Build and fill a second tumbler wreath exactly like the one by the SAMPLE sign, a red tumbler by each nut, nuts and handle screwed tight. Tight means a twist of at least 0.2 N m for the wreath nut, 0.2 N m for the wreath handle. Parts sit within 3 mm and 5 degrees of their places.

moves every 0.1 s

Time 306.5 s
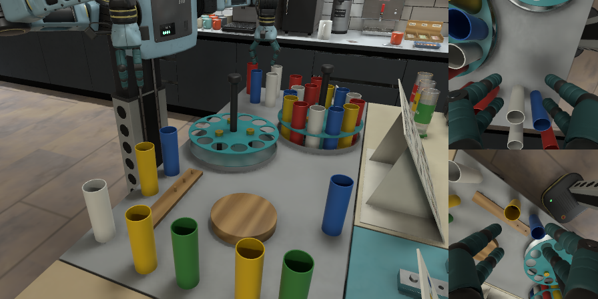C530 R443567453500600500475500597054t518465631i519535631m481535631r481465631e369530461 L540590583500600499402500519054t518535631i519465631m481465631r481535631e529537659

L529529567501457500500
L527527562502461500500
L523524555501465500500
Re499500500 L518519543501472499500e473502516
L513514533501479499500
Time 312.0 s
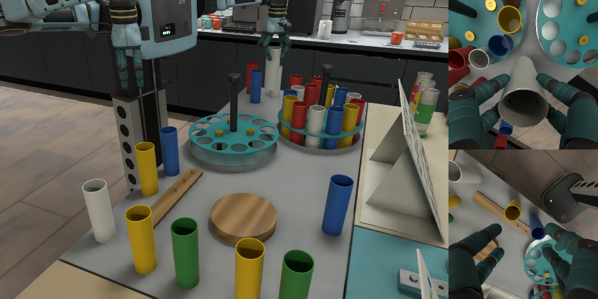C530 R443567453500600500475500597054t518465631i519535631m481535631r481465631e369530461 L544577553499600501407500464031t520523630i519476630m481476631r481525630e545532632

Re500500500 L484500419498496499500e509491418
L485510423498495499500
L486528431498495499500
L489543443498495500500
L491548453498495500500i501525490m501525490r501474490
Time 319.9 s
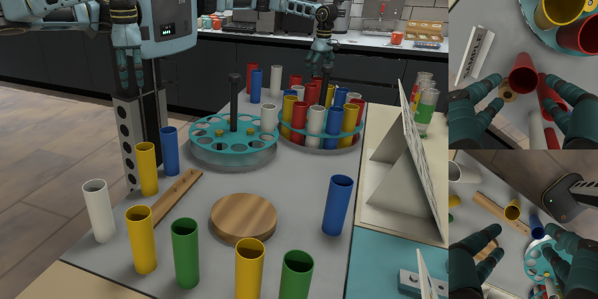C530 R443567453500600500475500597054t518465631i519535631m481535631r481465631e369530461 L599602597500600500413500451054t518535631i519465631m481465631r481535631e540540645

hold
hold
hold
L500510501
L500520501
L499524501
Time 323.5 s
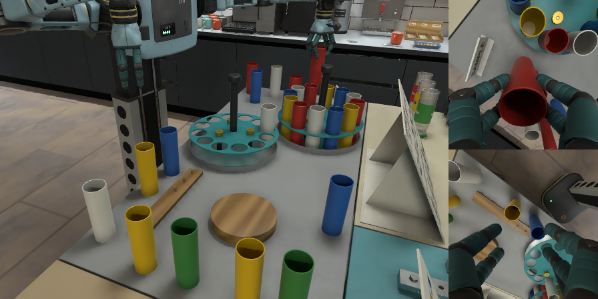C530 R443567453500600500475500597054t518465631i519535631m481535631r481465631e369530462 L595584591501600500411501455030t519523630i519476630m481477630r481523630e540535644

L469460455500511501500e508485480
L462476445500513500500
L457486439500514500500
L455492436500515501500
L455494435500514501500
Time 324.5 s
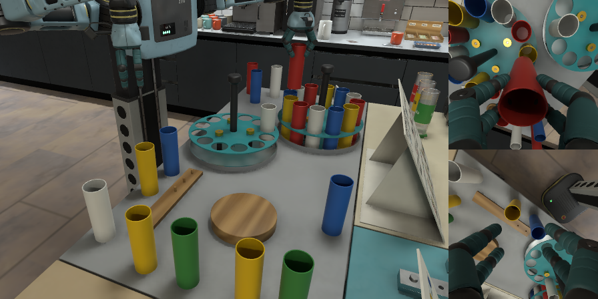C530 R443567453500600500475500597054t518465631i519535631m481535631r481465631e369530462 L562571538501600501400501491030t519523630i519476630m481477630r481523630e547528615

L455497435499509501500e493493439
L455498435499509500500
L455499435499508500500
L455502435499506500500
L459508442499505500500
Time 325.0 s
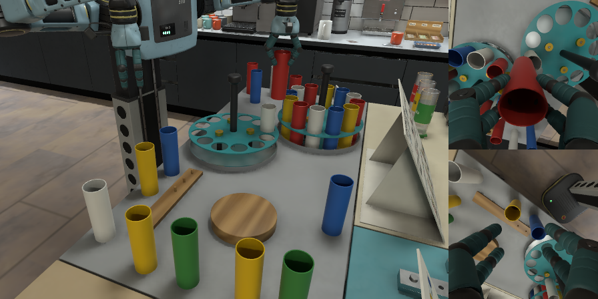C530 R443567453500600500475500597054t518465631i519535631m481535631r481465631e369531461 L544571510500600501400500503030t519523630i519476630m481477630r481523630e543526588

L466515452
L477522468
L488526484
L496534495
L500545500
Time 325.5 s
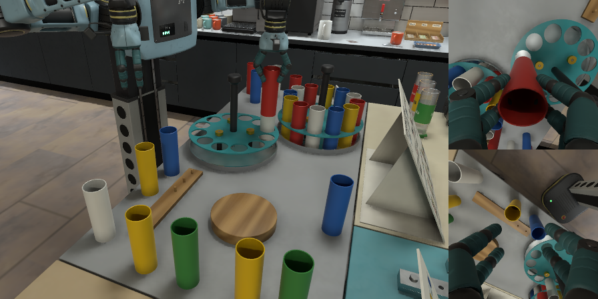C530 R443567453500600500475500597054t518465631i519535631m481535631r481465631e369531461 L536581499500600501400500505030t519523630i519476630m481477630r481523630e537529575

L500550501
L499546501m501519493r501482494
L499535502
L499524502
L500515502
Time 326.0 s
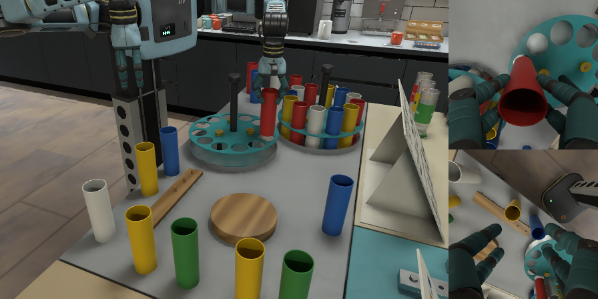C530 R443567453500600500475500597054t518465631i519535631m481535631r481465631e369531461 L536597499500600501400500504030t519523630i519476630m481477630r481523630e538537575

hold
L500503502
Li501519493m501519493r501482494
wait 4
L500499502
hold
L500499503
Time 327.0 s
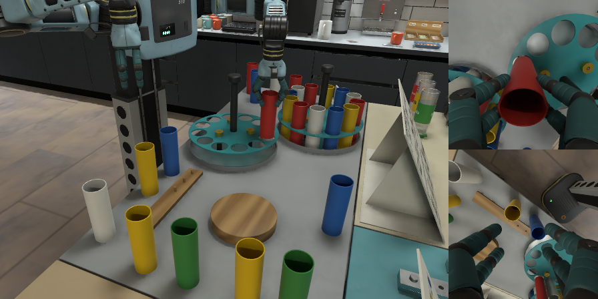C530 R443567453500600500475500597054t518465631i519535631m481535631r481465631e369531461 L537599499500600500400500504030t519523630i519477630m481477630r481523630e538538575

hold
L500499502t500489497i501519494m501519493r501481494
hold
Li501519494m501519493r501481494
Li501519494m501519493r501482494
L500500502i501519494m501519493r501482494
L500502503i501519494m501519494r501482494
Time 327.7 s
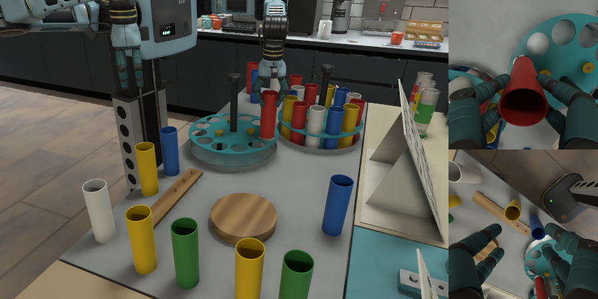C530 R443567453500600500475500597054t518465631i519535631m481535631r481465631e369531461 L537599499500600500400500504030t519523630i519477630m481477630r481523630e538538576

L500506503i501519494m501519494r501482494
L500511502i501519494m501519494r501482494
L500519501i501518494m501519493r501482494
L500528501t499490497i501518494m501518493r501482494
L499534501i502518494m501518493r502482494
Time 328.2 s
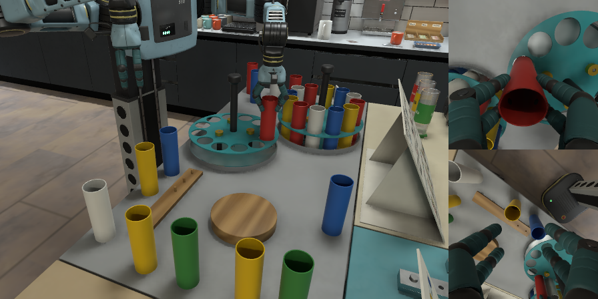C530 R443567453500600500475500597054t518465631i519535631m481535631r481465631e369531461 L537603499500600500400500504030t519523630i519477630m481477630r481523630e538541575

L500535502i502518494m502518494r502482494
L500529502499500500500i502519494m502519494r502482494
L499521502t500489497i502519493m502519493r502481493
L499512502i502519493m502519493r502481493
Li502519493m502519493r502481493
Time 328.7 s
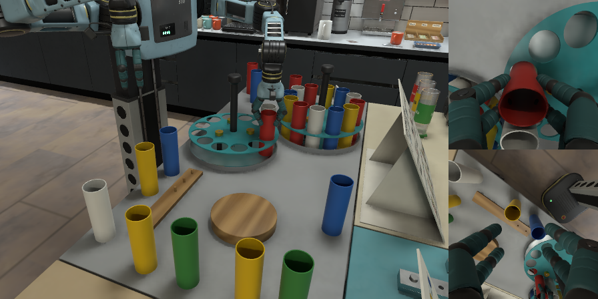C530 R443567453500600500475500597054t518465631i519535631m481535631r481465631e369531461 L537616499500600500400500505030t519523630i519477630m481477630r481523630e537547575

Li502519493m502519493r502481493
Lt499489497i502519493m502519493r502481493
Li502519493m502519493r502481493
Li502519493m502519493r502481493
Lt500494498i501510497m501510497r501490497
Lt501500500i500499500m500501500r500501500
Lt500502500i500498500m500498500r500502500
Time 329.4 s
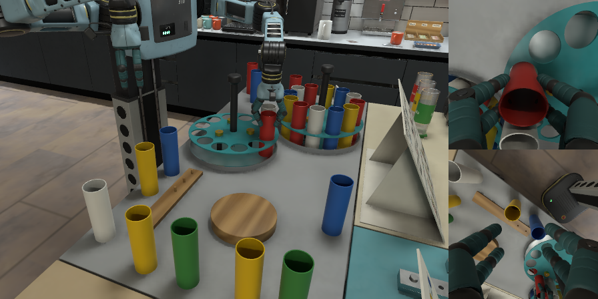C530 R443567453500600500475500597054t518465631i519535631m481535631r481465631e369531461 L537617499500600500400500505032t519524630i519476630m481476630r481524630e537547575

Lt500504500i500496500m500496500r500504500
Lt500509500i500491500m500490500r500509500
Lt500511500i500489500m500489500r500511500
Lt500507501i500492501m500493501r500507501
Lt500502501i500497501
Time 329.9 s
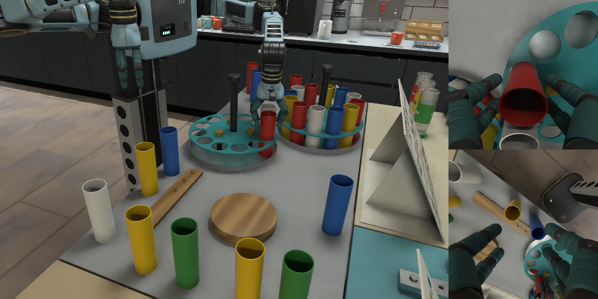C530 R443567453500600500475500597054t518465631i519535631m481535631r481465631e369531461 L537617499500600500400500505054t519536631i519465631m481465631r481535631e537547575

L500493501
L500481501
L500467501
L500456502
L504454513500501500500
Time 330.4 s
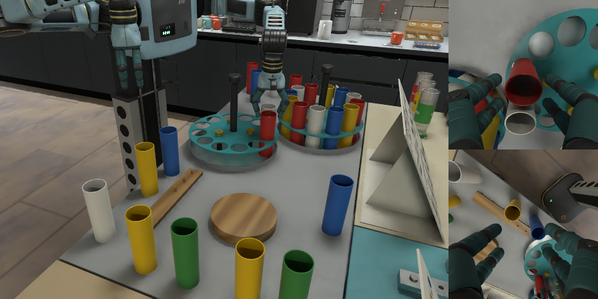C530 R443567453500600500475500597054t518465631i519535631m481535631r481465631e369531461 L537606499500600499400500504053t519535631i519465631m481465631r481535631e538543576

L512459531500504500500
L520470550500505500500
L526482564501506500500
L528492570501505501500
L529499572501505501500
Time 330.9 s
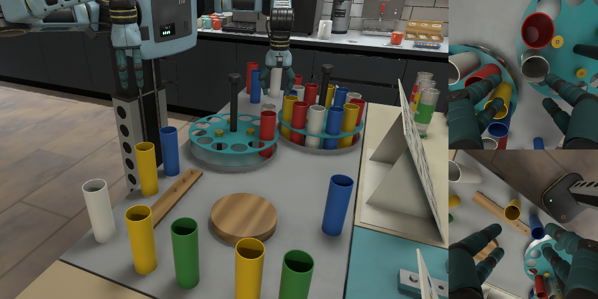C530 R443567453500600500475500597054t518465631i519535631m481535631r481465631e369531461 L545596521500600499401501511053t519535631i519465631m481465631r481535631e546537595

L529502572
L529503572
L529504572e498497567
L529505572e493497565
L529505572501499500500
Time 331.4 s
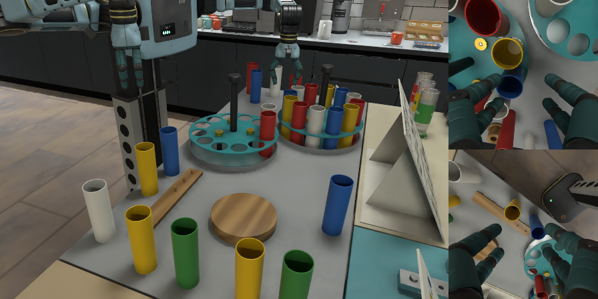C530 R443567453500600500475500597054t518465631i519535631m481535631r481465631e369530461 L557597550500600499401500514053t519535631i519465631m481465631r481535631e547536624

L528506572501498500500
L528505572501497500500
L528506572501496500500
L529506572501495500500
L529507572501494500500
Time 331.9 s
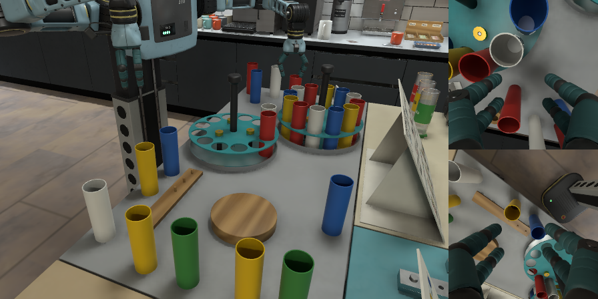C530 R443567453500600500475500597054t518465631i519535631m481535631r481465631e369531461 L568600579500600499400500509053t519535631i519465631m481465631r481535631e538538648

L527507568501494500500
L524506562501495500500
L520506551501495500500
L515504540
L510503526501497500500
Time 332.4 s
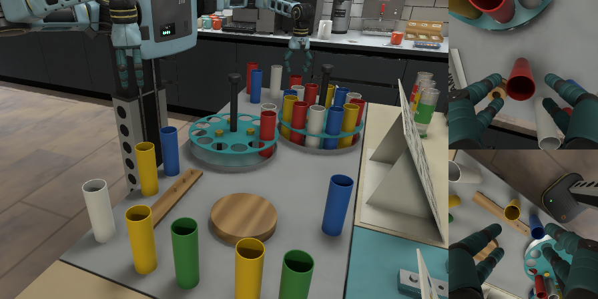C530 R443567453500600500475500597054t518465631i519535631m481535631r481465631e370531461 L576602600500600499400500502053t519535631i519465631m481465631r481535631e528539660

L505501514
hold
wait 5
L499500500
hold
hold
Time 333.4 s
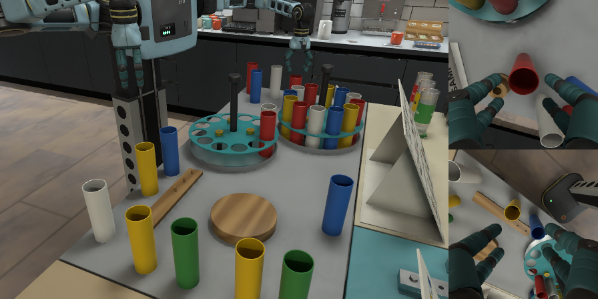C530 R443567453500600500475500597054t518465631i519535631m481535631r481465631e370531461 L577603604500600500400500501053t519535631i519465631m481465631r481535631e527539661

L498510500
L498519500
L498523500
L500520501
L500522501
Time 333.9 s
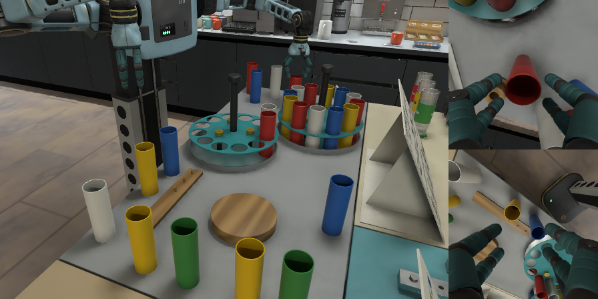C530 R443567453500600500475500597054t518465631i519535631m481535631r481465631e370531461 L577610603500600500400500501053t519535631i519465631m481465631r481535631e528539660

L499525501
L498524500
L499518500
L499510501
hold
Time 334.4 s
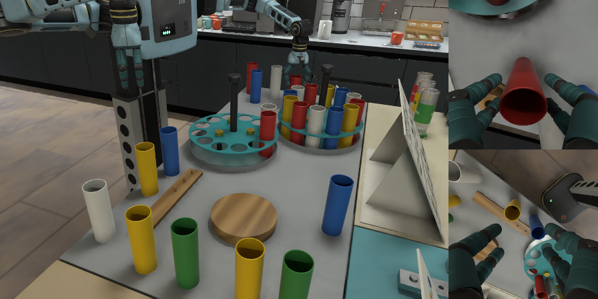C530 R443567453500600500475500597054t518465631i519535631m481535631r481465631e370531461 L577618603500600500400500501053t519535631i519465631m481465631r481535631e529541659

L499501501
hold
hold
Lt500488500i500512500m500512500r500488500
Lt500493499i500511498m500511498r500489498
Lt500497500i500504500m500504500r500496500
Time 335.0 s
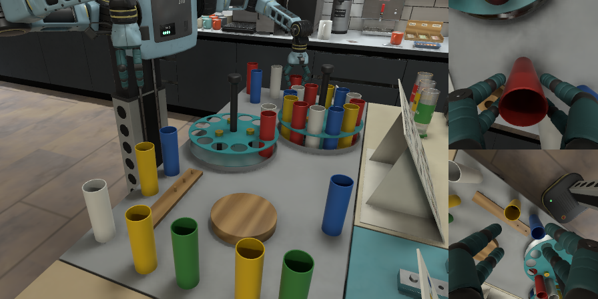C530 R443567453500600500475500597054t518465631i519535631m481535631r481465631e370531461 L577618604500600500400500501039t519527631i519472631m481472631r481528631e529541659

Lt500498500i500503500m500503500r500497500
Lt500487497i500517495m500517495r500482495
Lt500476491i500533486m500533486r500467486
Lt500477490i500535483m500535483r500465483
Lt499485495i500525490m500525490r500475490
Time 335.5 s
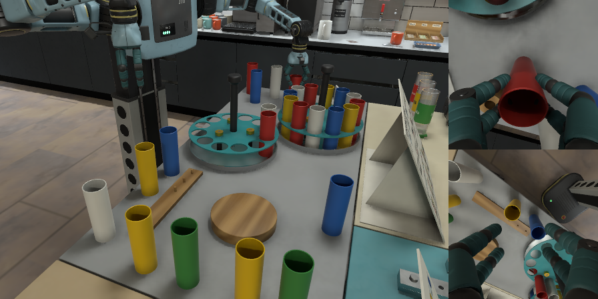C530 R443567453500600500475500597054t518465631i519535631m481535631r481465631e370531461 L577618604500600500400500501029t520522629i519477630m481477630r481523630e529541659

L498492499t499489497i500520493m500520493r500480493
L496480497t499490497m500519493r500481493
L491463493500501500500i500519494m500519494r500481494
L485446488
L479436484501502500500r500481494
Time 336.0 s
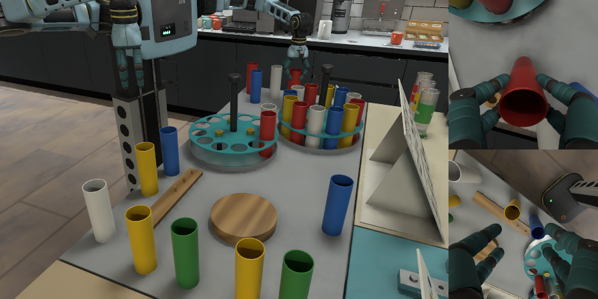C530 R443567453500600500475500597054t518465631i519535631m481535631r481465631e370531461 L576611602500600499400500501030t519523630i519477630m481477630r481524630e528540661

L476430482501502500500
L474431480501502501500
L472433478500503501500
L466447472500503501500e509489489
L455467464500504501500e513490484
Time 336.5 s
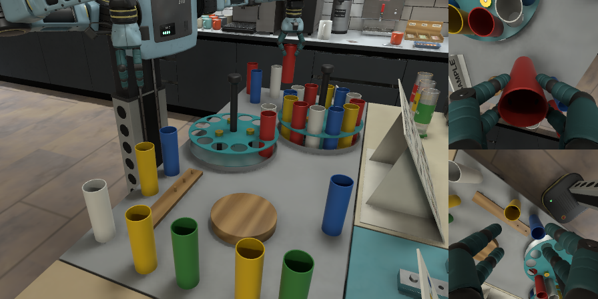C530 R443567453500600500475500597054t518465631i519535631m481535631r481465631e370531461 L565581593501600500400501505030t519523630i519477630m481477630r481524630e529536660

L446485457500505501500e517491479
L441496452500506501500e521493472
L439499451500506501500t499490498m500518494r500482494e523490466
L439499450500506501500e526490458
L439500451500506501500e526490451
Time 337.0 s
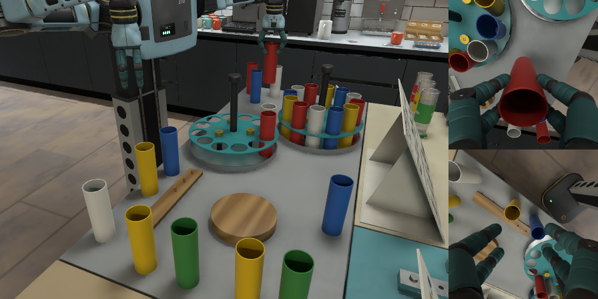C530 R443567453500600500475500597054t518465631i519535631m481535631r481465631e370531461 L543577573501600500401501512030t519523630i519477630m481477630r481524630e537532648

L438500451499506501500i500517494e524488444
L438502452499505501500t500491497i500516495m500516495r500483495
L439503452499505501500r500484495
L442513455499504501500i500515495m500515495r500485495
L448529459499504501500t499492498
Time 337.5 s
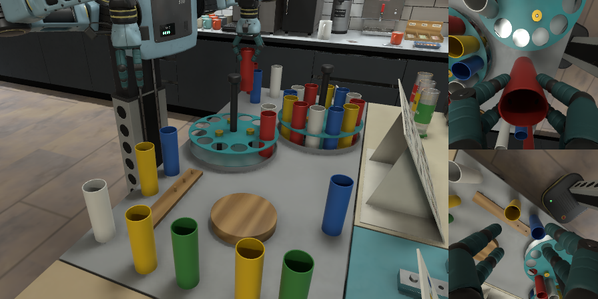C530 R443567453500600500475500597054t518465631i519535631m481535631r481465631e370531461 L519579552501600501402501520030t519523630i519477630m481477630r481524630e547528623

L455541465t499491498i500516495m500516495r500483495
L463545472
L473541481
L484535490
L493525497
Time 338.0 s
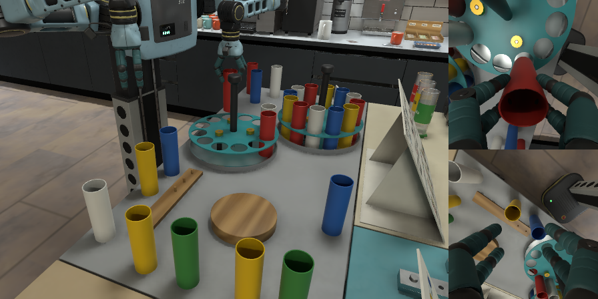C530 R443567453500600500475500597054t518465631i519535631m481535631r481465631e370531461 L505595540500600501402500522030t519523630i519477630m481477630r481524631e548534603

L498515500
L499506501
Li500515495m500515495r500484495
hold
hold
hold
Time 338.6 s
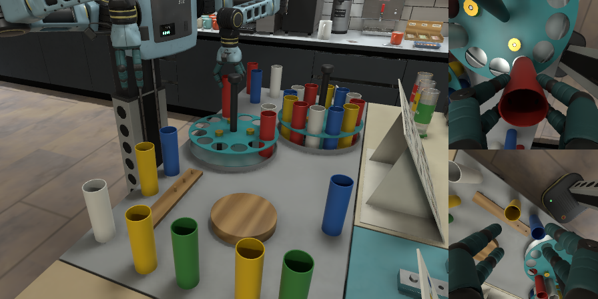C530 R443567453500600500475500597054t518465631i519535631m481535631r481465631e369531461 L505599540500600500402500522030t519523630i519477630m481477630r481524630e548536603

hold
L500499503
hold
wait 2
L500501501
L501503501
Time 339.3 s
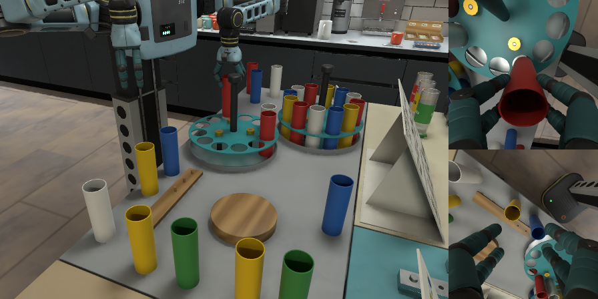C530 R443567453500600500475500597054t518465631i519535631m481535631r481465631e369531461 L505599540500600500402500522030t519523630i519477630m481477630r481524630e548536603

L501507502
L500511502
L500520502
L499528501
L500534501e499512496
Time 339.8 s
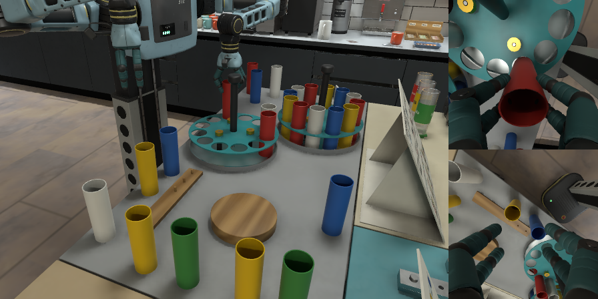C530 R443567453500600500475500597054t518465631i519535631m481535631r481465631e369531461 L505605540500600500402500522030t519523630i519477630m481477630r481524630e548539603

L499535502
L500529502
L499521502
L500512502
hold
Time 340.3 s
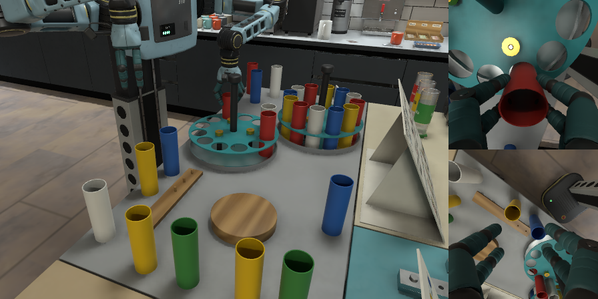C530 R443567453500600500475500597054t518465631i519535631m481535631r481465631e369531461 L505617540500600500402500522030t519523630i519477630m481477630r481524630e547543601

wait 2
Lt500496499i500508498m500508498r500492498
Lt500501500i500501500m500501500r500501500
Lt500502500i500498500m500498500r500502500
Lt500504500i500496500m500496500r500504500
Lt500510500i500490500m500490500r500509500
Lt499511500i500489500m500489500r500510500
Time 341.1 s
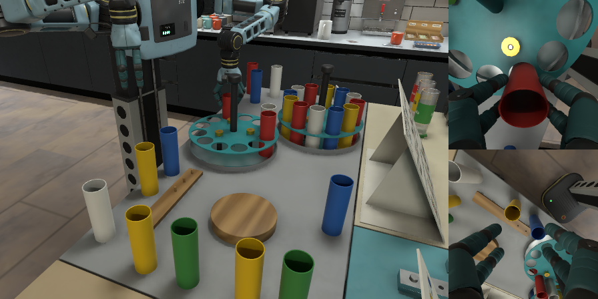C530 R443567453500600500475500597054t518465631i519535631m481535631r481465631e369531461 L505617540500600500402500522040t519529630i519472630m481472630r481529631e547544601

Lt499507500i500493500m500493500r500507500
Lr500503500
L500491501t500500501
L500475501
L500456501
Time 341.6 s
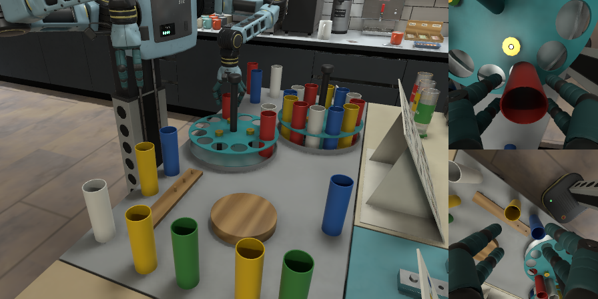C530 R443567453500600500475500597054t518465631i519535631m481535631r481465631e369531461 L505616540500600500402500522054t518536631i519465630m481465630r481535631e547542602

L499440501
L508440510500496500500
L523450525501488500500m500500501
L540468541501479500500
L549485553501472500500
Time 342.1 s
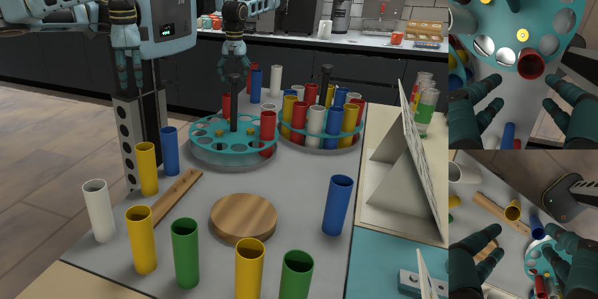C530 R443567452500600501475499597054t518465631i519535631m481535631r481465631e369531461 L509594544500600499401500515054t518535631i519465630m481465631r481535631e548533613

L552496559501468500500
L551503562501467500500
L549505563501466500500
L547507564501465500500
L545507566501464500500
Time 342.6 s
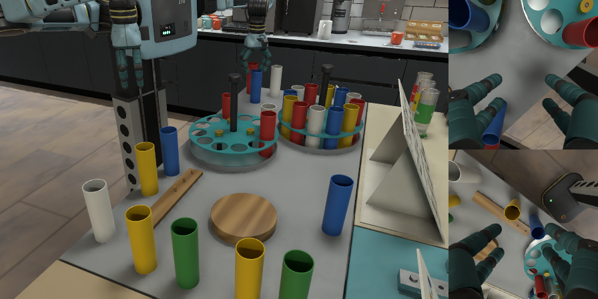C530 R443567453500600500475500597054t518465631i519535631m481535631r481465631e369531461 L531593571499600499406499466054t518535631i519465630m481465631r481535631e538536647

L543508568501463499500
L541508570501462499500
L539509571501462499500
Re501499499 L536509572501462500500e449506538
L533509573501463500500
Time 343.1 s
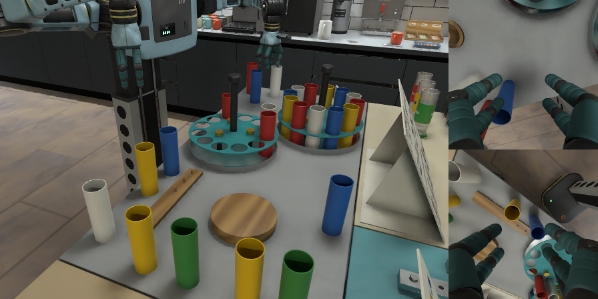C530 R443567453500600500475500597054t518465631i519535631m481535631r481465631e370531461 L548597599500600499437499423054t518535631i519465630m481465631r481535631e517538670

L530509574501463500500
L528510575502464500500
L525510572502466500500e464504515
L520509566502469499500
L515508555501474499500
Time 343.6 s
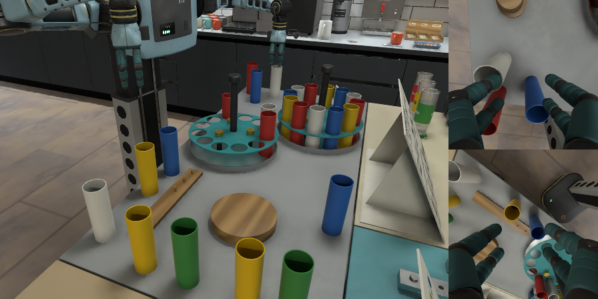C530 R443567453500600500475500597054t518465631i519535631m481535631r481465631e370530461 L558601629499600499481499402054t518535631i519465630m481465631r481535631e500540677

L511506544501480499500
L507504530501487500500
L504502516
hold
L500500502
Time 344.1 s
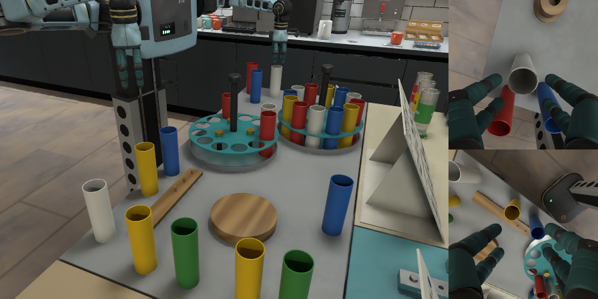C530 R443567453500600500475500597054t518465631i519535631m481535631r481465631e370530461 L561603641499600500500500400054t518535631i519465630m481465631r481535631e496540678

R499500500
hold
hold
hold
L499499499
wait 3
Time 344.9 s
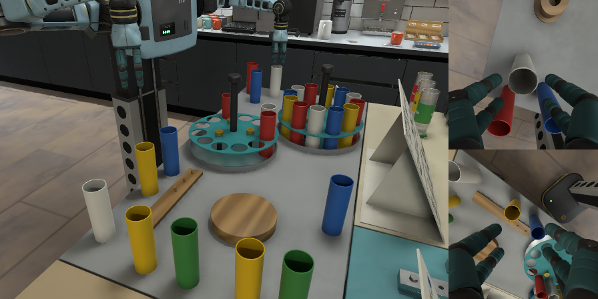C530 R443567453500600500475500597054t518465631i519535631m481535631r481465631e369530461 L561602640500600500500500400054t518535631i519465630m481465631r481535631e496540678

L499500500
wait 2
L499510500
L499519501
L499523501
L499521501500499499500e500503500
L499522500
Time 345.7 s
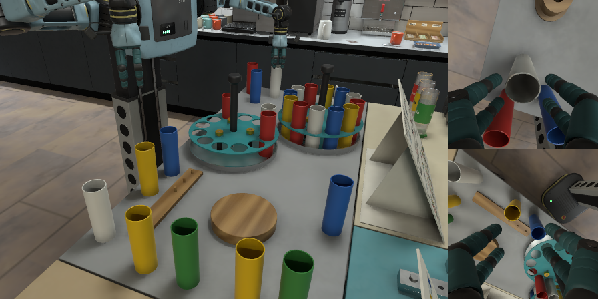C530 R443567453500600500475500597054t518465631i519535631m481535631r481465631e369530461 L561608640499600500500500400054t518535631i519465630m481465631r481535631e497540678

L499525500
L499523500
L499519500
hold
hold
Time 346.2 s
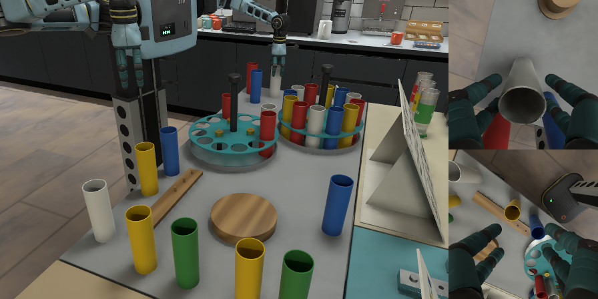C530 R443567453500600500475500597054t518465631i519535631m481535631r481465631e370531461 L561618640500600500501500400054t518535631i519465630m481465631r481535631e498540678

hold
L499500501
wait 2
Lt500488500i500512501m500512500r500488501
hold
Lt500496499i500506500m500506499r500494500
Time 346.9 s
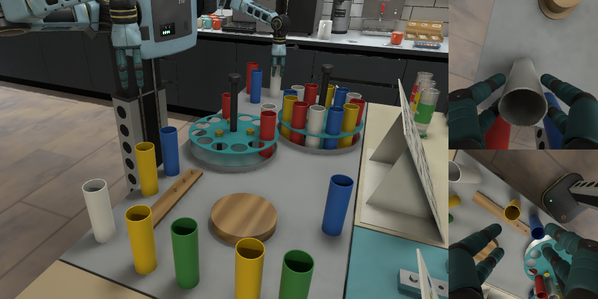C530 R443567453500600500475500597054t518465631i519535631m481535631r481465631e370531461 L561618641500600500501500400038t518527632i519473631m481473632r481528631e498540678

Lt500488496i500520494m500520494r500480494
Lt500486495i500522492m500523492r500477492
Lt500483494i500525490m500525490r500474490
L498492498t500485495i500523491m500524491r500476491
L497478495t500491498i500515495m500516495r500484495
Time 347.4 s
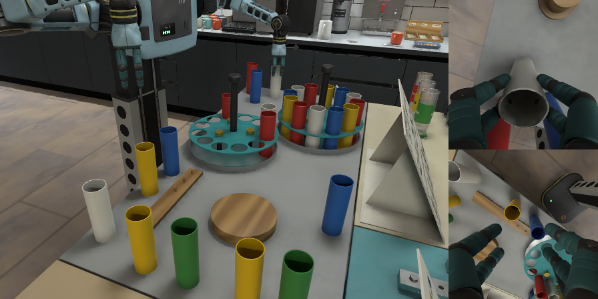C530 R443567453500600500475500597054t518465631i519535631m481535631r481465631e370531461 L561618641500600500501500400030t519524630i519477630m481476631r481524631e498540678

L495460489e493502502
L492443482499499500500i500516495m500517495e493503502
L489432476500498500500t499489497i500518494m500519494r500481494e499503500
L487426472500497501500t499487496i500520493m500521492r500479492e507501498
L486429468500497501500t500486496i500521492m500522492r500478492
